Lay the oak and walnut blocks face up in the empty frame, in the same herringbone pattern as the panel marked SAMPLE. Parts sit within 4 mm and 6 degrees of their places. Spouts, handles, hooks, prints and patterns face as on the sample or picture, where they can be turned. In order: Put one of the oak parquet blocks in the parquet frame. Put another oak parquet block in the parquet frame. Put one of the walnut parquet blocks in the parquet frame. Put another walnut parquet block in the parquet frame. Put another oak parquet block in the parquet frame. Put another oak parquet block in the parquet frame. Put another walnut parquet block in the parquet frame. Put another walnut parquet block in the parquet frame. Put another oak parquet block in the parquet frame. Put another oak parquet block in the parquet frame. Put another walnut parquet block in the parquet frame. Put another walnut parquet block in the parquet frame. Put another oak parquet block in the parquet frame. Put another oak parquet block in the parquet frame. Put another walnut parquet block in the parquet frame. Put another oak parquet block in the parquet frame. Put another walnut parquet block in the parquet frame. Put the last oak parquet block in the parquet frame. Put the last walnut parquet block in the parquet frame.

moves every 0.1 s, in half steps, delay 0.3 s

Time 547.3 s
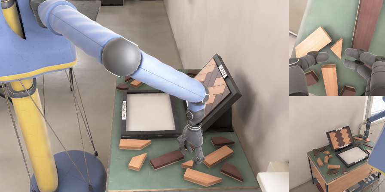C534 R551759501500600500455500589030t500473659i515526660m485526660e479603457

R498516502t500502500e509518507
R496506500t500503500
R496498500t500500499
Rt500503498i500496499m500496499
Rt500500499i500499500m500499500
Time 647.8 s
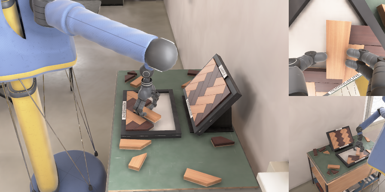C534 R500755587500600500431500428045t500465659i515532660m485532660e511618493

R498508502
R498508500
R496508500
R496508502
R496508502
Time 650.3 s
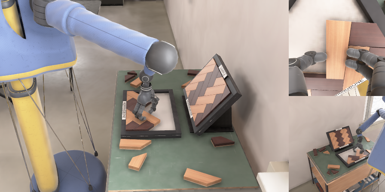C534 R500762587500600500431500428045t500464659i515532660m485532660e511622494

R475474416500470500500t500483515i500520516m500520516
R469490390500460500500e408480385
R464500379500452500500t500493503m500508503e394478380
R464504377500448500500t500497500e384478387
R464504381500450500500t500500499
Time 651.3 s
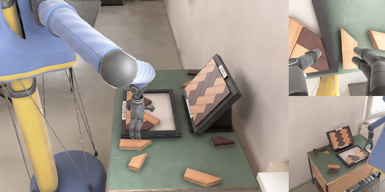C534 R487755542500600501484500401087t500445676i515555678m485554678e468611450

R495498488
hold
hold
R498510504
R500524504
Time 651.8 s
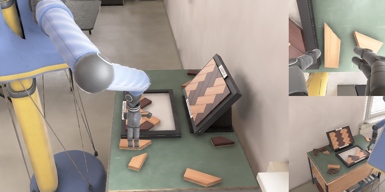C534 R484755532500600500493500400088t500444677i515555678m485554678e459610445

R500536504500502500500
R500540504
R498532502
R498518502t500503500i500497500m500497500
R498506496t500504500
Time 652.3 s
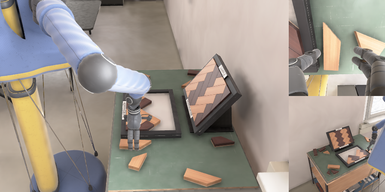C534 R485761533500600500492500400088t500444677i515555678m485554678e464612448

R497500492t500503500m500497500
R497496490t500503500m500498500
R497496490t500508500i500495500m500494500
R497496490t500513498i500490499m500490499
R497496490t500517498i500487499m500488499
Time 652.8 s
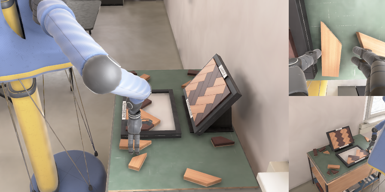C534 R485766532500600500492500400083t500446677i515552678m485552678e463613447

R496486496t500518497i500485498m500485498
R496476502t500495501i500498494m500498494
R498476506i500495483m500495483
R499482508t500493500i500506501m500506501
R499488508t500498495i500503497m500503497
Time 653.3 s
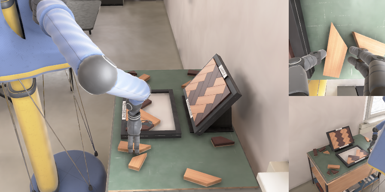C534 R484763530500600500492500400049t500465675i515537676m485536676e460611446

R499488508t500506489i500498493m500499493
R498488506t500507485i500497493m500497493
R498488506t500505491i500497493m500497493
Rt500501495i500499497m500499497
Ri500498496
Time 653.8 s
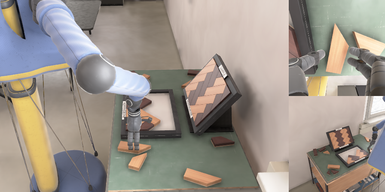C534 R485760531500600500492500400055t500459669i515536666m485536665e460611446

R498496502t500500498
Rt500502498i500501500
R496498502t500503502i500497499m500496498
R492504501500504500500t500501499i500501500m500500499
R488508497500510500500
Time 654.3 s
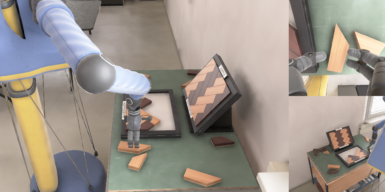C534 R485759532500600500492500400049t500463660i515534660m485535661e460611446

R482516495500516500500i500501500
R480524496500520500500m500501501
R484528499500518500500
R490526501
R494520500500504498500
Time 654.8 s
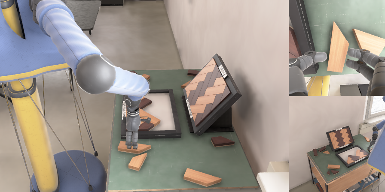C534 R482762531500600500484500401047t500464659i515535660m485534659e460612446

R498512500
R498504500500500500500
hold
hold
Rt500504500i500496500m500496500
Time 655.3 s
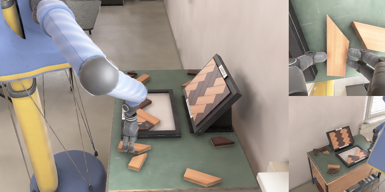C534 R481768531500600500477500403048t500464659i515534660m485534660e463614447

Ri500495500m500495500
Rm500501500
Rt500501499i500499499m500498499
Rt500502499i500498499m500497499
Rt500502498
hold
Rt500503498
hold
R498496502
R498484502
R496468502
R496444500500506500500
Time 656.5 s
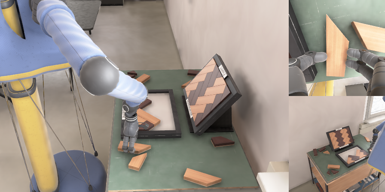C534 R481768530500600500477500403045t500465659i515533660m485533660e463614447

R498428504500514500500
R504432524500524500500t500504499i500497499m500497499
R504448544498536500500t500505498m500496498
R511468567498550500500i500496499
R515484583500562500500i500495498m500495498
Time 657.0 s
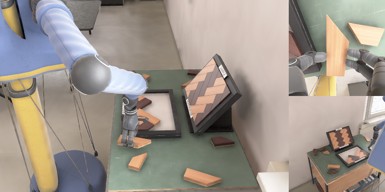C534 R481755532500600501468501405045t500465659i515533660m485533660e457610444

R513496587500568502500t500506497e591518561
R511498583500570502500t500507497m500494498e587516563
R511498581500572500500i500494498e581516564
R510500577500574500500e573516560
R510500575500576500500
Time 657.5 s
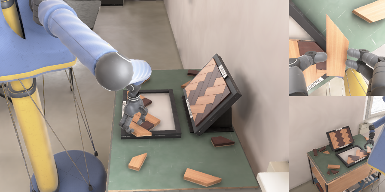C534 R485751552500600500423500436045t500465659i515533660m485533660e478614457

R510500575500578500500t500509497i500493498m500493498
R510500573500578500500
R512500573500578500500t500510496i500492497m500492497e555516564
R510500573500580500500e554514566
R510500573500582500500e547518564
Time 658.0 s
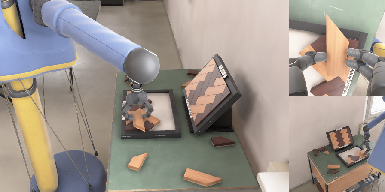C534 R488752572500600500400500501045t500465659i515533660m485533660e498620476

R510500573500582500500e543520565
R510500573502582500500e539514565
R510500573500580500500
R510498575500582500500
R510500579500584500500
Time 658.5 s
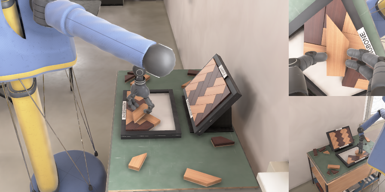C534 R492753593500600500433500574045t500465659i515533660m485533660e512624495

R511500581500584500500
R513500585502584500500e528520576
R513500589502582500500e528514578
R515500591500582500500e527516582
R513500591500576500500e530498594
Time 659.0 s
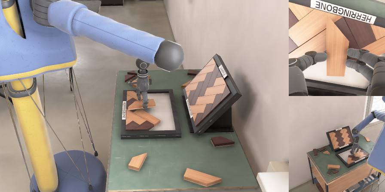C534 R496754615500600500503500600045t500465659i515533660m485533660e521630516

R513500591500568498500e530488594
R513498581500556498500e520496579
R508498568502542500500e509512555
R506498548502528500500e505510534
R502498530502516500500
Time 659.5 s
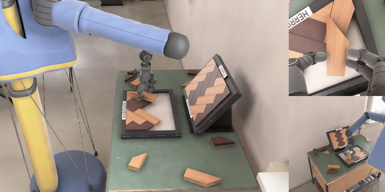C534 R500755636500600499557500582045t500465659i515533660m485533660e529630541

R501498514
hold
R496496502500500498500
hold
hold
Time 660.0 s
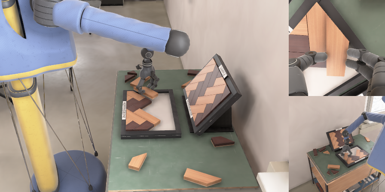C534 R502755643500600500568500573045t500465659i515533660m485533660e530631547

Rt500511496i500491497m500491497
R498502500
R498506500
R498508500
R498508500
R496508500
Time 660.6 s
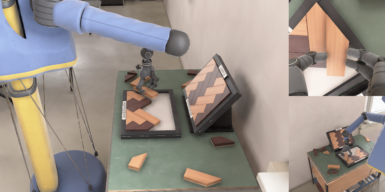C534 R501756643501600500569500573045t500465659i515533660m485533660e530632547

R496508500
R496508500
R496508500
R494508500
R494508500
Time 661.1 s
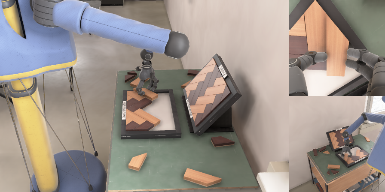C534 R501759643501600500568499573045t500465659i515533660m485533660e529634547

R494508502
R496508502
R498508500
R498506500
R498504500500500500500
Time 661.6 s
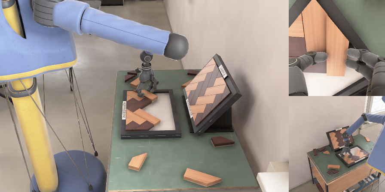C534 R500762643501600500569500573045t500465659i515533660m485533660e529636548

R498496500
hold
hold
hold
hold
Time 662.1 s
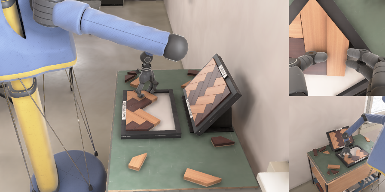C534 R501762643500600500569500573045t500466659i515533660m485533660e529637548

hold
R498498502t500505498i500495498m500495498
Rt500500499i500499500m500499500
R498490502t500500501i500501500m500501500
R496476502
R500458496500496500500t500499501i500502501m500502501
R505446486500488500500t500495509i500511514m500511514
R517450461498478500500t500480517i500513516m500513516
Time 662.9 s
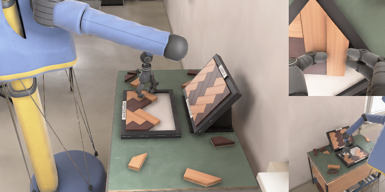C534 R501761643500600500569500573045t500465659i515533660m485533660e529636547

R532466427498466500500t500476515i500520513m500520513e491458416
R544484400500456500500e479462389
R551494385500448500500i500513503m500513503e470464376
R553500381500442500500t500496500e462468379
R555498385500438500500t500498499
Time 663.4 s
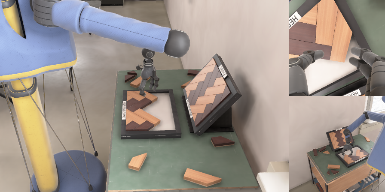C534 R507751629500600500549500587088t500443677i515553676m485553677e527626531

R553498389498436500500
R549500392498434498500t500499500
R548500394500432498500e453472410
R548498394500432500500
R550496396500432500500
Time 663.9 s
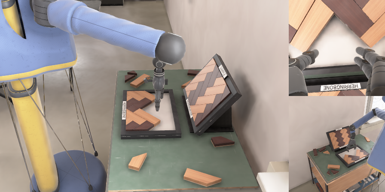C534 R520751601500600500500500600099t500439676i515561678m485561678e516618502

R548498396498430498500
R548500398498430498500e455482437
R548500398500430498500e455476441
R550498396500430498500
R554498395500430498500
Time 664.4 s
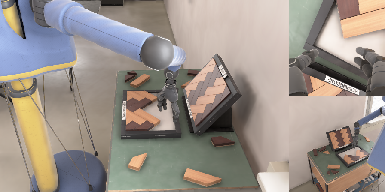C534 R533752572500600500441500581100t500438677i515561678m485561678e504612482

R560498399498430498500
R577500409498430498500e487486485
R594502422498432498500
R610502447500436498500
R618504468500440498500
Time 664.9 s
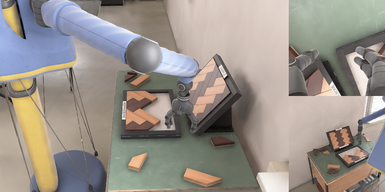C534 R551753542500600500403500523100t500438677i515561678m485561678e495608471

R620504492498446498500e564500575
R613504509498454498500e567504585
R598502516498466496500e559504580
R573502514498476496500e548510566
R547498512500484496500
